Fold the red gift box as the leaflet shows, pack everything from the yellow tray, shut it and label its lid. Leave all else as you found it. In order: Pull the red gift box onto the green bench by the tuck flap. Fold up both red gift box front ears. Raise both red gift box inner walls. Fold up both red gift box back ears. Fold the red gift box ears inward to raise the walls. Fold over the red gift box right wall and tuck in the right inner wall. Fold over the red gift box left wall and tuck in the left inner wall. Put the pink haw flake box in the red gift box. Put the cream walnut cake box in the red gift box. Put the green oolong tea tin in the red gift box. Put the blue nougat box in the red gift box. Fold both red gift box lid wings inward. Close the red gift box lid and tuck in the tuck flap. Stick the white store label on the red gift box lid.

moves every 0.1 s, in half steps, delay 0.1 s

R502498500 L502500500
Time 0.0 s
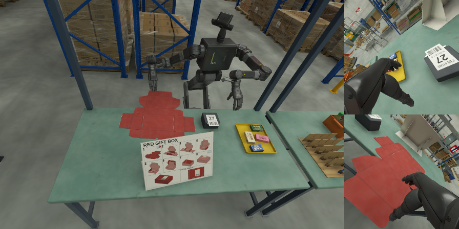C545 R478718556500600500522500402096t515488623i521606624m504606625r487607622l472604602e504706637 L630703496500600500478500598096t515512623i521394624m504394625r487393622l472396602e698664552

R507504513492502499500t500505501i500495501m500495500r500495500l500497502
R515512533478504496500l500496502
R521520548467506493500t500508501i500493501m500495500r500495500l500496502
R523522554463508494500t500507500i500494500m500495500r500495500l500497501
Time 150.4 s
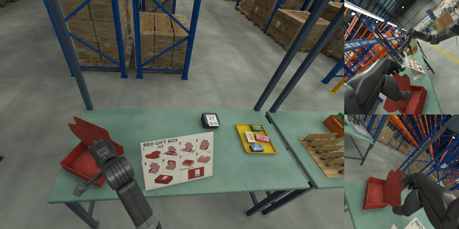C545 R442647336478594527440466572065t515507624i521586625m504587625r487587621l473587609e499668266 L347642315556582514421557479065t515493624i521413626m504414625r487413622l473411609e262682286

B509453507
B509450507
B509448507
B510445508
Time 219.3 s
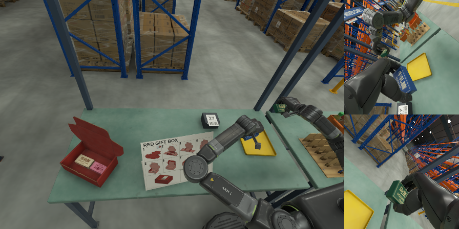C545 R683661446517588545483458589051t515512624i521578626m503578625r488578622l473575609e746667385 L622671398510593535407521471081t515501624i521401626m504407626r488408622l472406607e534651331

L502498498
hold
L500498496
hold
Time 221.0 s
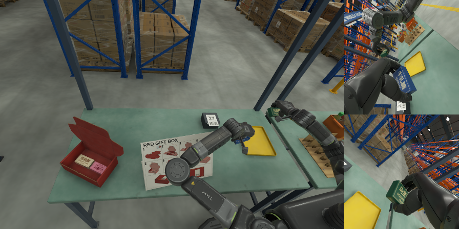C545 R668661435519588544487458590051t515512624i521578626m503578625r488578622l473575609e728667371 L605671390511593535406521475081t514501625i521401626m504407626r487408622l472406607e514652327

B494544488
B493547487
B492550486
B492553486
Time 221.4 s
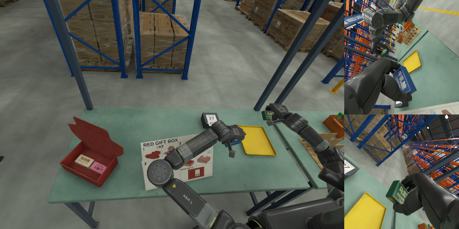C545 R655661427521588543490458590051t515512624i521578626m504578625r488578622l473575609e713667361 L590671384513593534405521478081t514501625i521401626m504407626r487408622l472406607e497652324

B492555485
Lt501484501i500503501 B492557485
B491559484
B491561483
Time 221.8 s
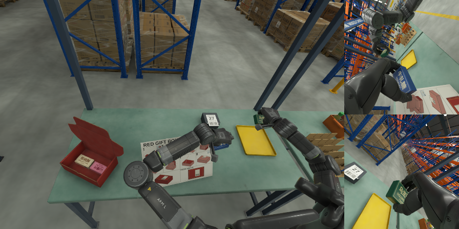C545 R638661417522588542494458590051t515512624i521578626m504578625r488578622l473575609e693667348 L572671377514593534404521483082t515501625i521401626m504407626r487408622l472406607e476652322

B491563483
B490565483
B490567482
B490567482
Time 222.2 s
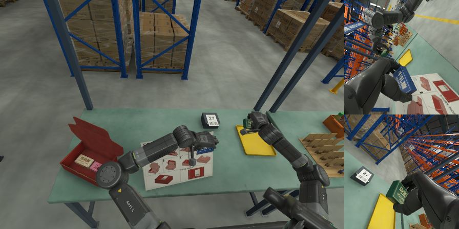C545 R619661406525588541499458591051t515512624i521578626m504578625r488578622l473575609e670667335 L551671370516593533403521488082t515501625i521401626m504407626r487408622l472406607e452652320

B490569481
B490569481
B490570481
B490572481
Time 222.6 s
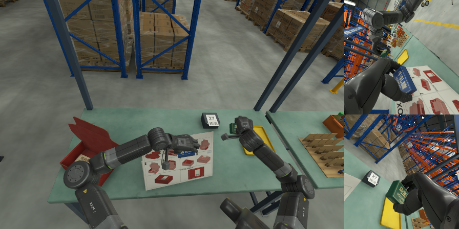C545 R597661396527588540504458591051t515512624i521578626m504578625r488578622l473575609e644667322 L526671364518593532402521493082t515501625i521401626m504407626r487408622l472406607e426652320

B490572481
Lt499484501 B490573480
B489573480
B489572481
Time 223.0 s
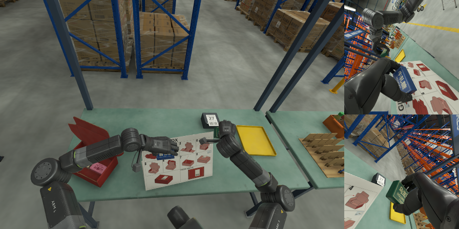C545 R574661387529588538510458590051t515512624i521578626m504578625r488578622l473575609e616667310 L501671359520593531402521499082t515501625i521401626m504407626r487408622l472406607e398652321

B490571481
B490571481
B490570481
B490569481
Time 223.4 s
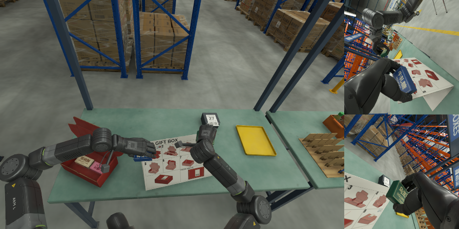C545 R550661379532588536515458589051t515512624i521578626m504578625r488578622l473575609e587667300 L476671356521593530402521505082t515501625i521401626m504407626r487408622l472406607e370652324

B490568481
B490566482
Lt498485501m501506500 B491566483
B491565483
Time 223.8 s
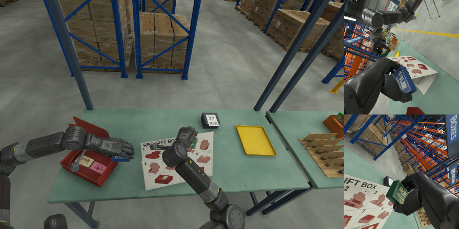C545 R526661373534588534520458588051t515512624i521578626m504578625r488578622l473575609e560667292 L451671354523593528403521511082t515501625i521401626m504407626r487408622l472406607e344652328

B491562483
B491560484
B491558484
B492555485
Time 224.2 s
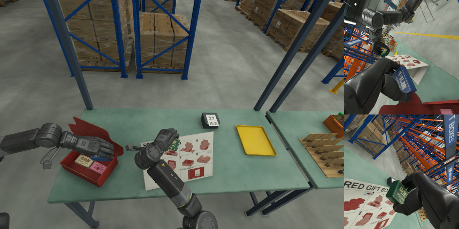C545 R504661369535588532525458587051t515512624i521578626m504578625r488578622l473575609e534667286 L429671354525593527404521516082t514501625i521401626m505407626r487408622l472406607e321652334

B492553486
B493550487
B493548487
B493545488
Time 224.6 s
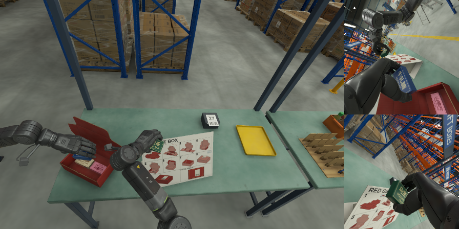C545 R486661366537588531528458586051t515512624i521578626m504578625r488578622l473575609e511667282 L410671354526593526404521520082t514501625i521401626m505407626r487408622l472406607e301652339

B493542488
B494539489
B495535491
B495532492
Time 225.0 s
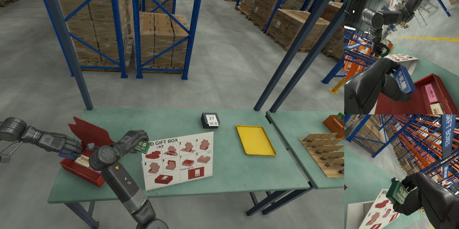C545 R471661364538588529532458585051t515512624i521578626m504578625r488578622l473575609e494667279 L394671355527593525405521524082t514501625i521401626m505407626r487408622l472406607e285652344

B496529492
B496526493
B496522494
Lt500485501i499503501 B497519495
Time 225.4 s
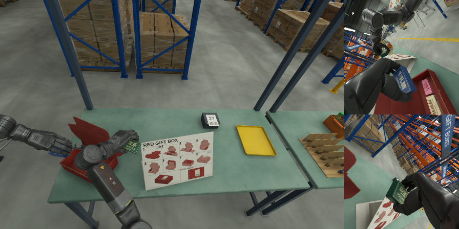C545 R461661364539588528534458584051t515512624i521578626m504578625r488578622l473575609e481667278 L384671357527593524406521526082t514501625i521401626m505407626r487408622l472406607e274652348

B498515496
B498511497
B499507498
B500504499
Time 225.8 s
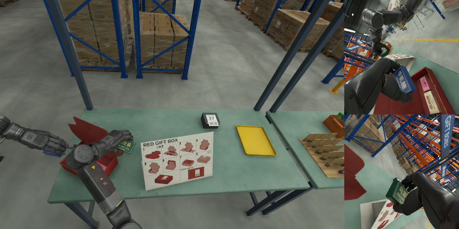C545 R455661364539588528535458584051t515512624i521578626m504578625r488578622l473575609e475667278 L378671357528593524406521527082t515501625i520401626m505407626r487408622l472406607e268652350

hold
hold
hold
hold
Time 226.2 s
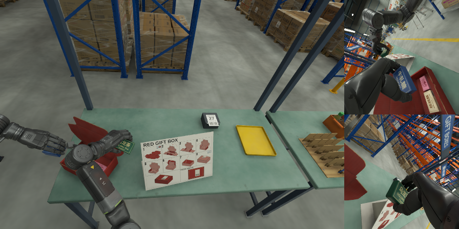C545 R455661364539588528535458584051t515512624i521578626m504578625r488578622l473575609e474667278 L378671357528593524406521527082t515501625i520401626m505407626r487407622l472406607e268652350

hold
Rt501519498i499490498r500497500
hold
hold
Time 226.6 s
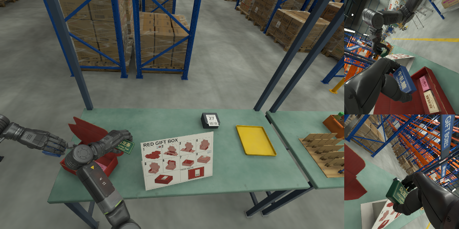C545 R455661364539588528535458584051t515512624i521578625m504578625r488578622l473575609e474667278 L378671357528593524406521527082t515501625i520401626m505407626r487407622l472406607e268652350

L506530518501504506500
L513564535499506510500
L519588546497508514500
L517592549499508514500
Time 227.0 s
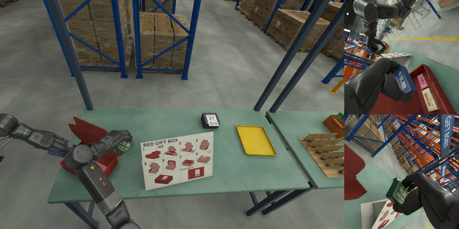C545 R455661363539588528535458584051t516512625i521578625m504578625r488578622l473575609e474667278 L379680362524594522406517530082t515501625i520401626m505407626r487407622l472406607e270654351

L517590547499508512500
L516588545499506512500e541530508
Rt499519497 L516588545499506512500e547528507
L516588545501508514500e551530505
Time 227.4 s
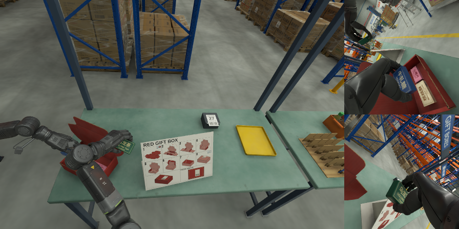C545 R455661364539588528535458584051t516512625i521578625m504578625r488578622l473575609e474667278 L383699372516597520407508535082t515501625i520401626m505407626r487407622l472406607e278662353

L514584541501508512500e551532503
L511574533501506510500e544528502
L506544520501502506500
L501514506
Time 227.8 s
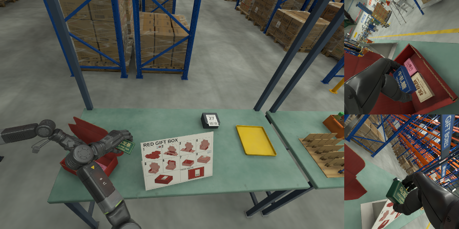C545 R455661364539588528535458584051t515512624i521578625m504578625r488578622l473575609e474667278 L386716380509598519408500539082t515501625i520401626m505407626r487407622l472406607e288668354

Li501502501m499506500r500503501
hold
hold
hold
hold
